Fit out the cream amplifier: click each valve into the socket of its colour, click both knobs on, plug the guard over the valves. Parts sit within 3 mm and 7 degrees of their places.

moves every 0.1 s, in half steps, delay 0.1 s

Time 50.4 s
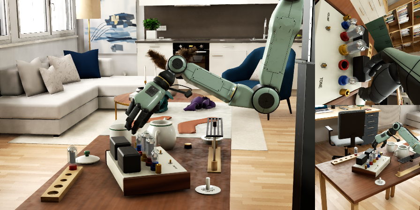C510 R479594671457586528450503413046t519523648i531589650m508589650r487548579e595573678

R418480477499508501500
R410488474499508501500
R407494474499510501500
R407500474497510503500
R406504472499508504500
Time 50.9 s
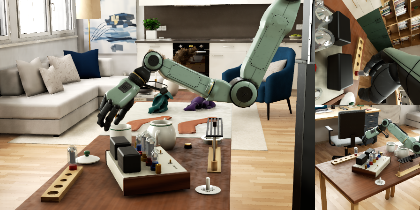C510 R454591664459586530443502418047t519523648i531590650m508589650r487548579e573565676

R407510474499508504500
R413518477499508504500
R421522477500506503500
R434524481500504503500
R449526485
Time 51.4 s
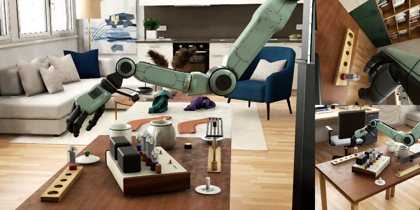C510 R431596658460585533437501422047t519523648i531590650m508589650r487548579e554554672

R468524490500502503500
R482518496
R493512499
hold
hold
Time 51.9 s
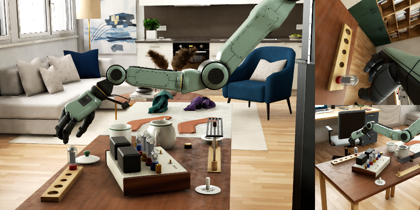C510 R426600656460585534437500423047t519523648i531590650m508589650r487548579e550550671

hold
R500510500
R501522499
R501532499
R503540500499498499500t500501500i500498500m500499500
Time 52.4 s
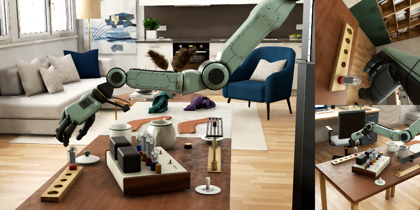C510 R426605656459585534437500423047t519523648i531590650m508589650r487548579e550550671

R500536500t500505500i500495500m500495500
R500528500i500495500
R501522499i500495500m500495500
R501518499t500503500i500495500m500495500
R500510500t500503500i500495500m500495500
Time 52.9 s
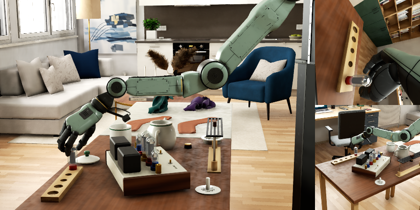C510 R426612656460585533437500422036t519528648i531583650m508583650r487548579e550550671

Rt500503500i500495500m500495500
Rt500503500i500495500m500495500
Rt500499500i500494500m501500500
Rt500503499i499498499m500499499
Rt501511497i499496498m500496498r500501498
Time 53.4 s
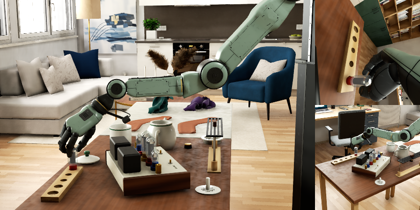C510 R426613656460585533437500422031t519528649i531577650m508579650r487548579e550549671

Rt502519496i499494498m500493498r500500496
Rt501513497i499495498m500494498
Rt501512498i499494499r500500497
Rr500500497
R500498500t501516496i499491498m499492497r500500497
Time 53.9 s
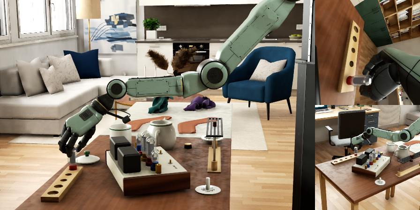C510 R426613656460585533437500422028t520531648i531578650m508579650r487548574e550549671

R500490500t502527492i498486496m499487495r500501497
R500478500t503533488i498483494m499484493r500501497
R503466500500502500500t504535488i497481494m499482493r500501497
R506456500500504500500t504536487r500501497
R511440500500506500500t504538486i497480493m500481492
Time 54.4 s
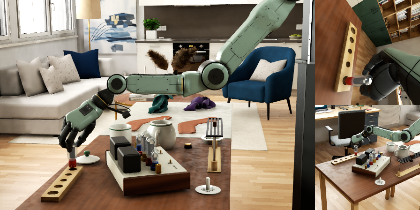C510 R427606656460585533436500423026t519532648i530577650m507577649r487550570e551551671

R520428500500508500500t505543482i497478492m500480491r500501498
R535426502499510499500m500479491r500502499
R551426503499514499500
R565434503500516497500
R579446504500516497500
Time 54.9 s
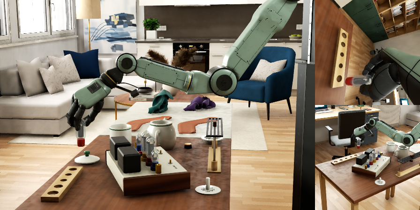C510 R438586657464586536428499430026t519532648i531577650m509578650r487552568e560557670

R589460505499516499500
R595470505500518497500
R600482505499518496500
R603496505499518496500
R600508505500516497500
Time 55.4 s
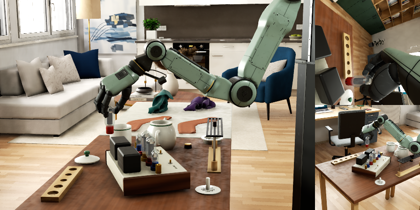C510 R465579658471587540418499443026t519532648i531577650m509578650r487552568e579568670

R595518505500514497500
R581526505500512497500
R565530503500508497500
R544530505
R527524502
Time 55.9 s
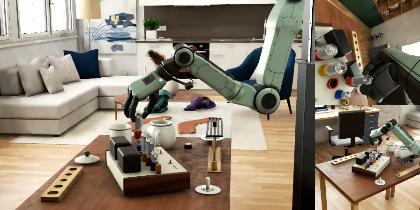C510 R486585660475588542413499450026t519532648i531577650m509578650r487552568e598573672

R514514500
hold
hold
R497524497500500497500
R496544496501500496500
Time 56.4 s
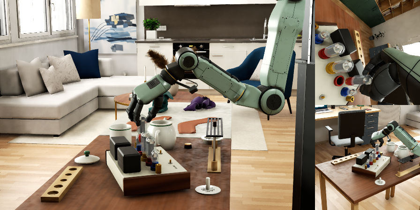C510 R487589660476588542413500450026t519532648i531577650m509578650r487552568e600574673

R497542497
R500530500
R503526500
R503524500
R500514500
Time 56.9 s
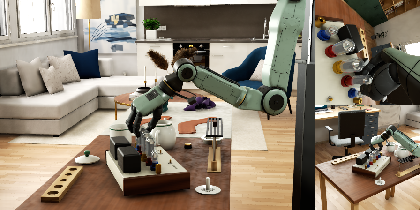C510 R487598659477588542413502450026t519532648i531577650m509578650r487552568e603574673

hold
hold
hold
R500504500
R500510500
R500514500t506542482m498478490
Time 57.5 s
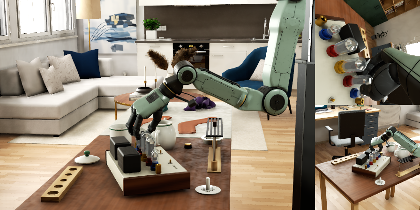C510 R487600659477588542413502450026t519532648i531576650m509578650r487552568e603574673

R500520500
R501528501
R501534501
hold
hold
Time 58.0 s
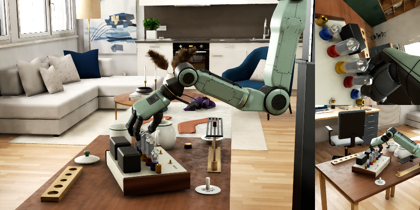C510 R487600659476587542413500450026t516532648i530575650m507577649r487552568e604574673

hold
R500520503
R501512504t506534489i498484495m500484494
R499506504t501512497i499494498m500494498
R500504503t499500500i499500500m499500500
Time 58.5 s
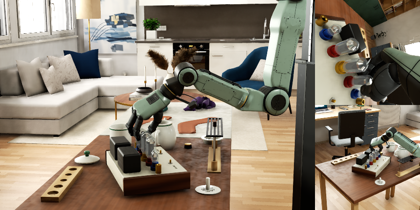C510 R487600659477588542413501450027t517531648i530576650m507577649r487552568e603574673

R500502503t499500500i500501500m500501500
Rt499500500
Ri500501500m500501500
Rt500498499i500503500m500503500
Rt501495500i500508500m500507500r500498503
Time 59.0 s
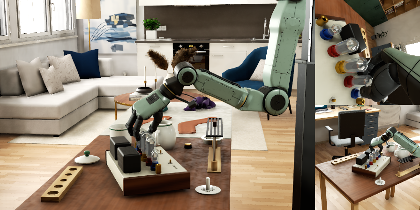C510 R487600659477588542413502450032t517528648i530578650m507580649r487552568e603574673

Rt502492500i500513500m501510500r500499506
Rt502495500i501509500m501507500r500499506
Rt502499500i501504500r500499507
Rr500498505
R500490500i500499500r500498505
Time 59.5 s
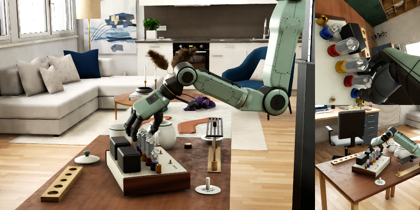C510 R487600659477588542413502450048t519523648i531590650m508589650r487549577e603574673

R500478500
R500466500
R500458500
R500456500
R500458500
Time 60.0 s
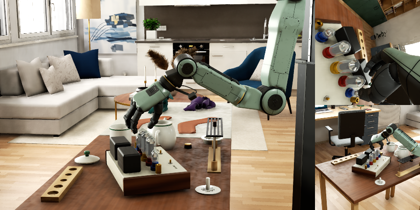C510 R487591659477588542413501450047t519523648i531589650m508589650r487548580e600574673

R500466500
R500476500
hold
hold
R500500500
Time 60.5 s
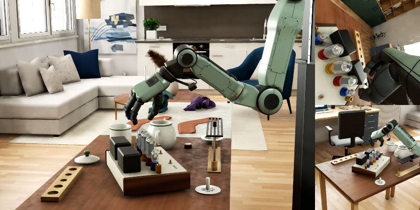C510 R487585659477588542413502450047t519523648i531589650m508589650r487548580e598573672

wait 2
Rt500496501i499506501m500495498
Rt500486502i496518502m499480485
Rt500474501i493527501m499466462
Rt501472499i492525498m500472451
Rt501478497i493518496m501486459
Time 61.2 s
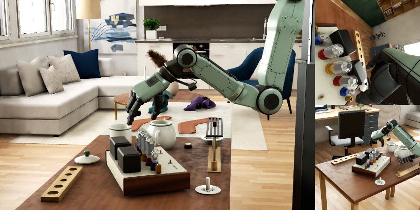C510 R487585659477588542413502450068t519499650i524616651m507555612r487548580e597573672

Rt500488498m501497483
Rm501499493
Rm500500496
hold
hold
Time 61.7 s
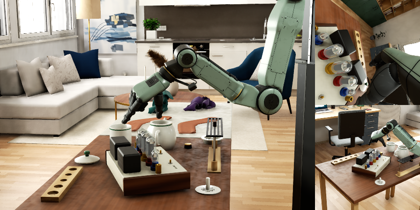C510 R487585659477588542413502450083t519487647i520625648m508553590r487548580e597573672

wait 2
R494500511t500506501i499494501
R486500525t500509501i499490501
R478504541t500512501i500488501
R473508552500498500500t500511500i500489500
R464516566500494500500t500511500i500490500
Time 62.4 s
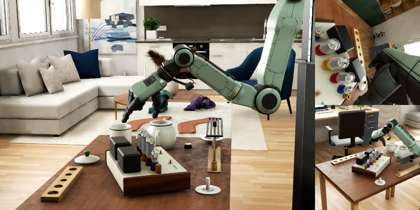C510 R484586666477588542414502450066t520498649i519613650m508553590r487548580e595573674

R458522577500494503500t500510500i500490500
R457528582500494503500t500511500i500490500
R457532584501492501500t500511500i500489500
R458540583503492503500t500510500i500489500
R458544580501494504500t500510500i500495500
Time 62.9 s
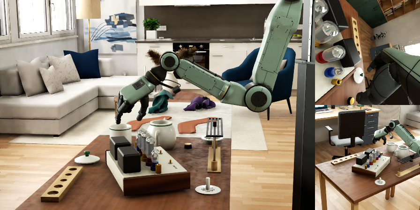C510 R472594688474587541417501444041t520515649i519596650m508553590r487548580e589571680

R460550576500494503500t500502500i500495500
R461556572501492501500t500502500i500496500
R465560565501494501500t500498500i500500501
R470560558500496503500t500511499i501491499m500500499r500500499
R477558545500496503500t500501500i500499500m501500500r500501500
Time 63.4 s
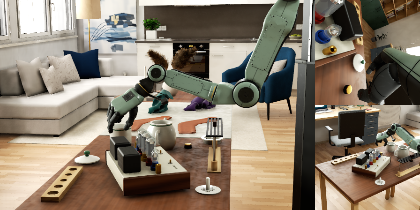C510 R461609708470587539421501439033t520520649i520591650m508552589r487548580e581568687

R483550531501496501500t500503500i500496500r500501500
R490536518t500498500i499503500m500500501r500500501
R494524511
R499514504
hold
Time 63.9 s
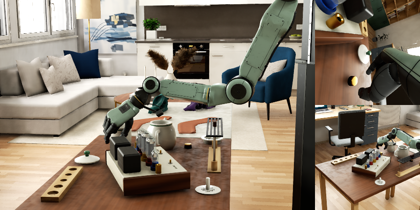C510 R457620715469587539422500438028t520524648i520589650m508552590r487549580e578567689

hold
R500510497
R500522497
R500530497501500501500
R501532499t500502500i500499500
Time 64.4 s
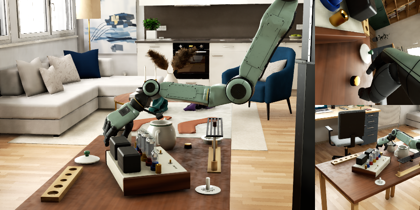C510 R457623715469586539422500438028t519524648i520589650m508552590r487548580e578567689

R501530499t500505500i500496500
R500522500
R500516500t500504500i500496500
R500514500t500503500i500496500
Rt500503500i500496500
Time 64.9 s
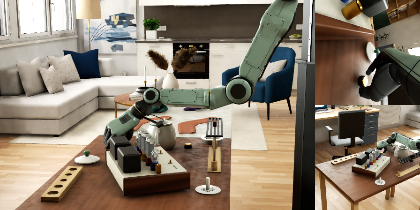C510 R457630715468586540422500438021t520529648i520585650m508552590r487548580e578566689

Rt500503500i500496500
Rt500503500i501496500
Rt500503500i501496500
Rt499504500i500496500
Ri500496500
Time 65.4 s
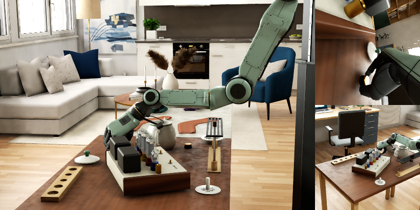C510 R457630715468586540422500438014t520533649i521579650m508552590r487548580e578566689

Rt500501500i500499500
Rt501504499i501495499m500500498r500500498
Rt501508498i501492498m500499496r500500496
hold
Rt501510498i501491498m500500496r500500496
R500490500m500500496r500500497
